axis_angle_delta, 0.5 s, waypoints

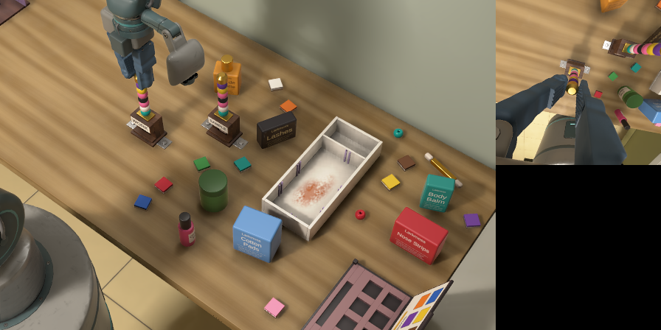R 454 104 168, 0 0 -100, 2 -100 0, 20. Base. Camera -119 -652 1176, 44 39 -81, 66 -75 0

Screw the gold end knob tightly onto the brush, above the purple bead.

position: -0.5 0.2 0.0; rotation: 0.00 0.00 -1.00 28.9; gripper: 1.6
base: 0.0 0.0 0.0
